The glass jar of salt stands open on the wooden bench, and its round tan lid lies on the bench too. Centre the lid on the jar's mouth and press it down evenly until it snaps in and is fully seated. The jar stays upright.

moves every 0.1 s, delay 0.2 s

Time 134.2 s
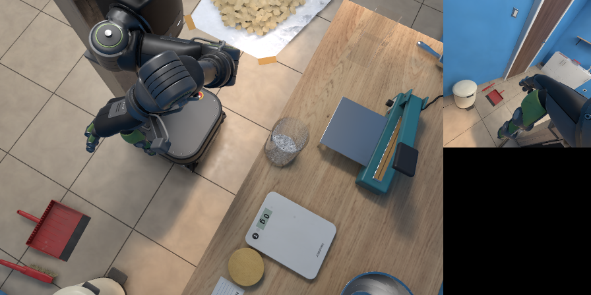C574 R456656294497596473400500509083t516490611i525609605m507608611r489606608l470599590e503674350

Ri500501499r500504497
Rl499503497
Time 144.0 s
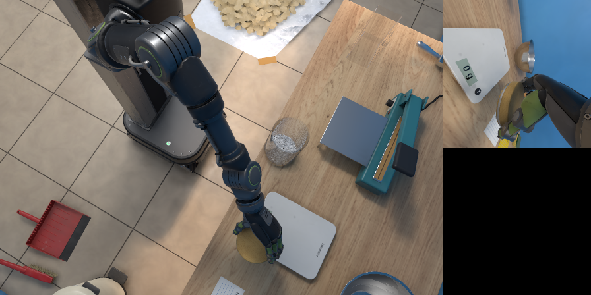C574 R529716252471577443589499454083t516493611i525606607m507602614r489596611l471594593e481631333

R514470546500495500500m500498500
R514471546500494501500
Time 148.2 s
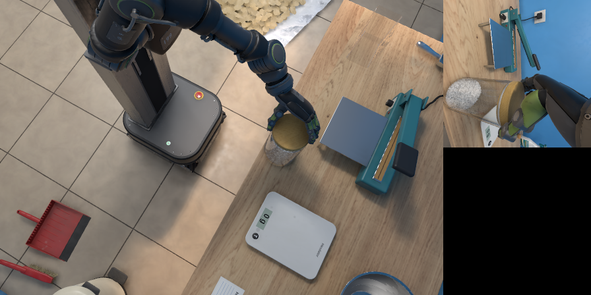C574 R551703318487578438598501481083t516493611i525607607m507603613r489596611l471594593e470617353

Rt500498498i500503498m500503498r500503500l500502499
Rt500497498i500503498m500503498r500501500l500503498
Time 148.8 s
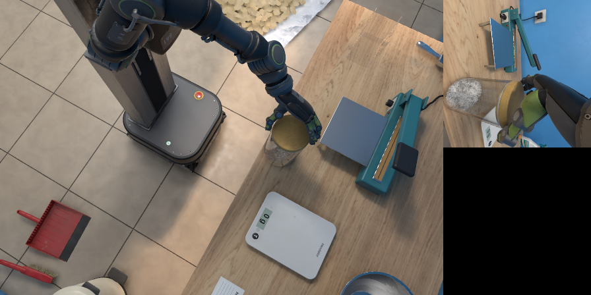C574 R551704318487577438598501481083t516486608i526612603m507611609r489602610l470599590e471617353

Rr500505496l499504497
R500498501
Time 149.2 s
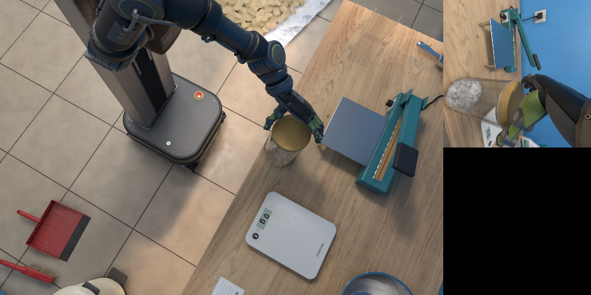C574 R551704318487577438598501481083t516484608i525614601m507615606r489612603l468607583e471617353

R499488501
R499485501t501502499i500499501m500497502r500499501l501498502
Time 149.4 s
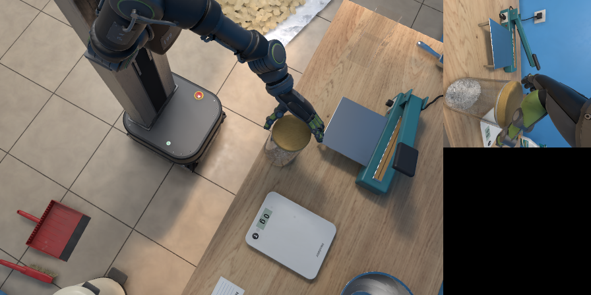C574 R551702318487577438598501481083t516484608i525614601m507615606r488615601l468608583e470617352

R499486500t501507502i500493505m500492505r500494505l502492506
R499490500500500499500t500511505i500489507m500488507r500490507l503490508
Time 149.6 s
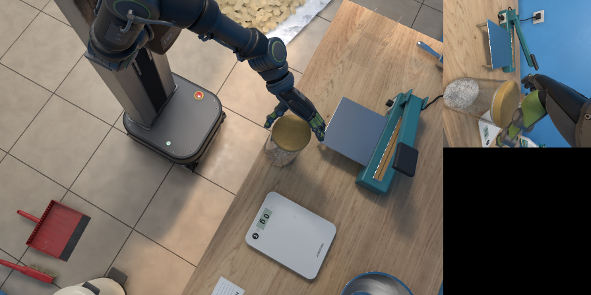C574 R551700318487577438598501481083t516484608i525614601m507615606r488615601l468608583e469616352

R500493501500500498500t500511505i500488507m500488506r500489507l502490507
R500494501499500498500t500507504i500489506m500488504r500487506l502491505
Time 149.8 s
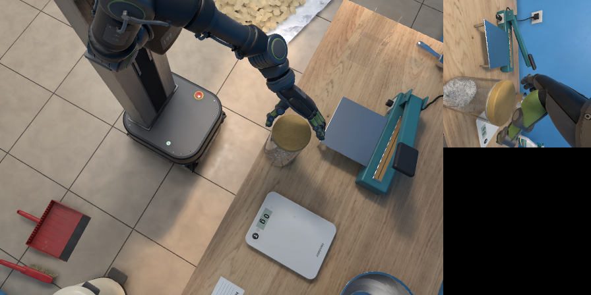C574 R550697318488578438598500481083t516488608i525611603m507611609r489612604l469603587e467615351

R499496500499500498500t500502501i500490505m500489502r500487504l501492504
R499499500500500498500i500490503m500489500r500489502l501494503
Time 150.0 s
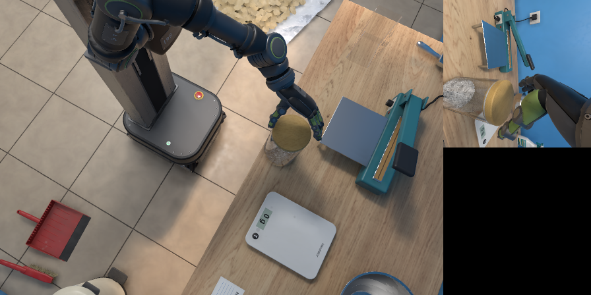C574 R551695318489578438598499481083t516494612i525603608m507603613r489605608l471598591e466615351

R499500500500500498500t500503501i500492503m500489500r500493501l500497501
R499501500500500498500t500509501m500496500r500495500l500499501
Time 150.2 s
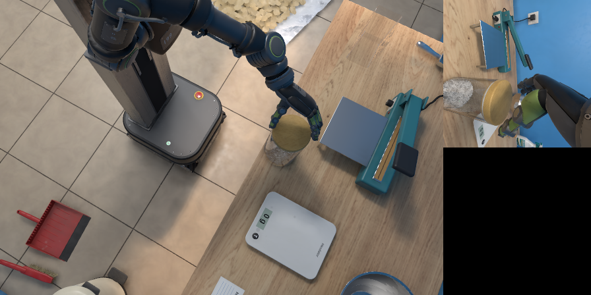C574 R550695318490577438598498481083t516496613i525599610m507598614r489599611l471593593e465615352

R499501500500500498500t500513501m500495500r500495500l500499501
R499501501499500498500t500511500i500495501l500500501
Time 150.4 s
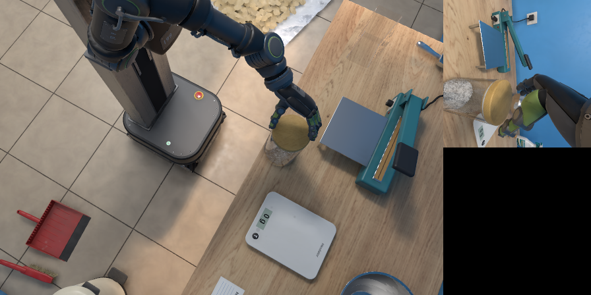C574 R550695318491578438598496481078t516496613i525593612m507590614r489592611l472590594e465614352

R499501501t500510500i500496501r500497500l500497501
R500501501t500502500i500496501m500498500l500496501
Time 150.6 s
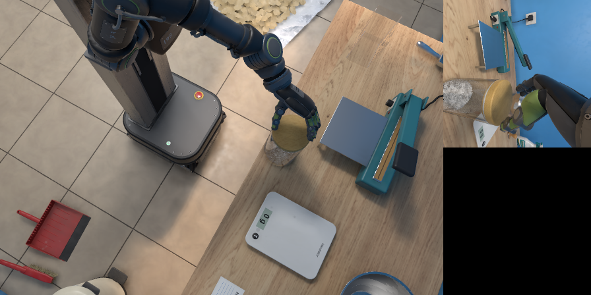C574 R550695318493578438598494481067t516505614i524590613m507588614r489589611l472591594e465614352

Rt501515499i500490501m500495500l500497501
R500501500t500502500i501500500m500501500l500501500
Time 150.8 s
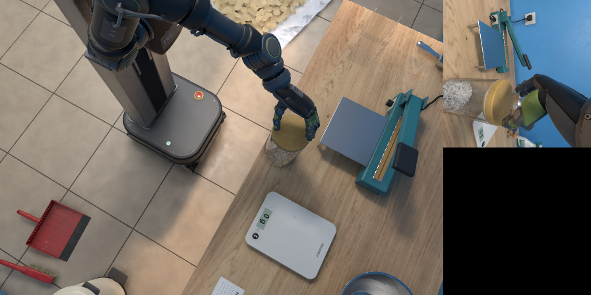C574 R550696318493577437598493481060t516510614i525587613m507586614r489588611l472589595e465614353

Rt500508499i500498500m500499500l500501500
Rt499497500i500505499m500503500l500498501
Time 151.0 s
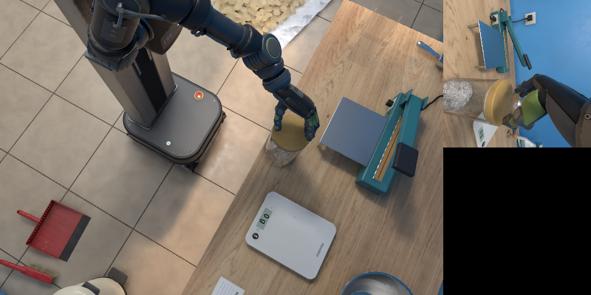C574 R550696318493578437598493481052t517515614i524582614m507584614r489587611l472587596e465614353

Rl500498501
hold
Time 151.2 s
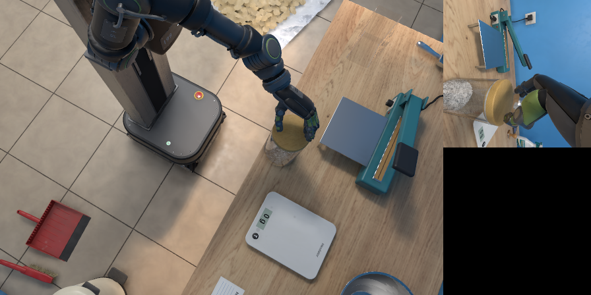C574 R550696318493578437598494481051t517516613i525582614m507585614r489587611l472588595e465614353

Rt500498500
R500501501
R500504501
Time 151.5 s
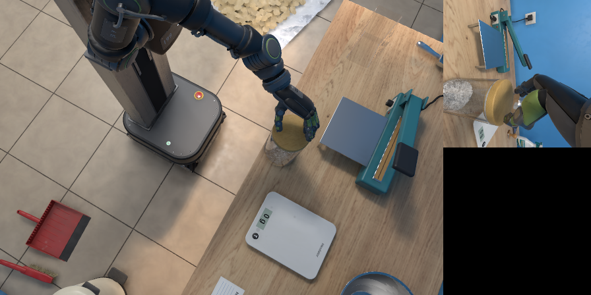C574 R550696318493578437598494481053t516515613i524582614m507587614r489587611l472586596e465614353

R500506501501500500500
R500507501
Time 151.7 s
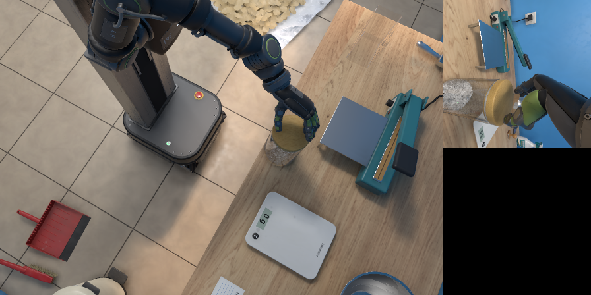C574 R550696318493578437598493481054t516514613i524582614m507587614r489587611l472586596e466614353

R500509501501500501500
R500512501501500503500
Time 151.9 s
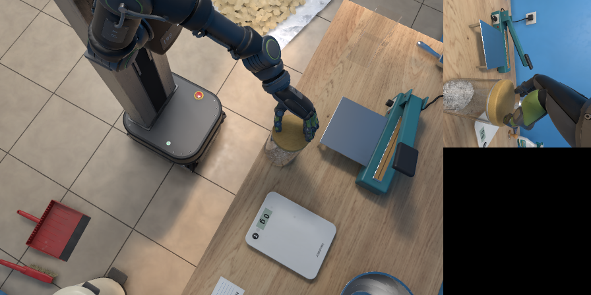C574 R550698318493578438598494481055t516514613i524582614m507587614r489587611l472586596e466615353

R499516500501500503500i501504500
R499520499502500503500i502505499
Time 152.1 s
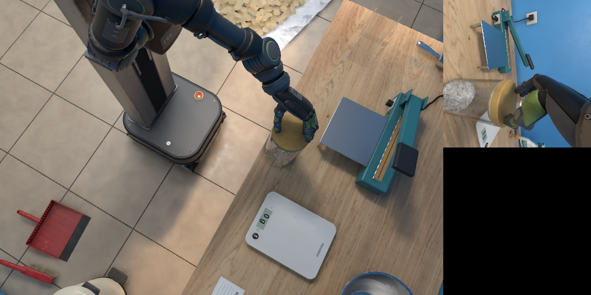C574 R550699318493578438598494481055t515514613i524583614m507587614r489587611l472586596e467615353

R500523497502500504500t506499501
R501524496t508498501i505503500
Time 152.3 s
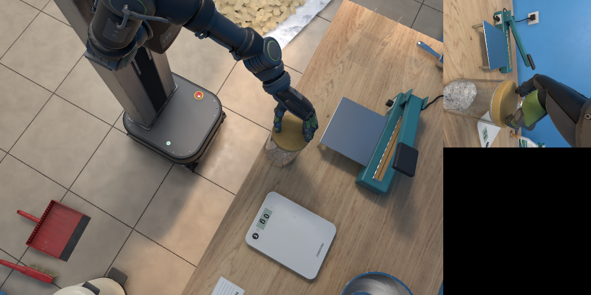C574 R550700318492578438598495481054t512515613i522583613m507587614r489587611l472586596e468616353

R501524495t510497501i507503500
Rt509502501i507512498m500498500
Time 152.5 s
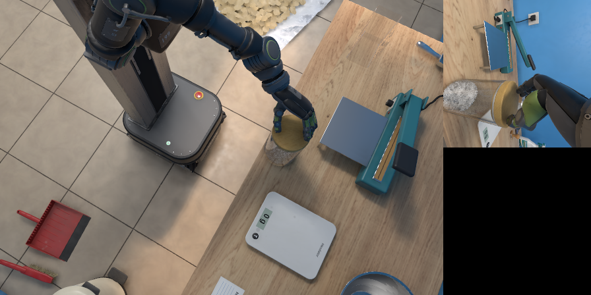C574 R550700319492578438598495481054t510516613i520586613m506587614r489587611l472586596e469616353

Rt508514499i506506499m500495500
R500523495t508519498i505503500m500494500
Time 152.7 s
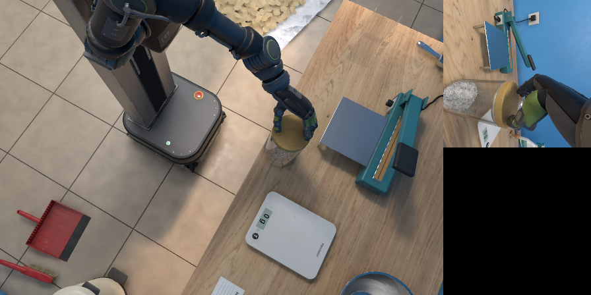C574 R550700319492578437598495481055t509515612i519585613m506587614r489587611l472586596e470616353

Rt508512500i505504500m500497500
Rt509506501i506503500m501500500
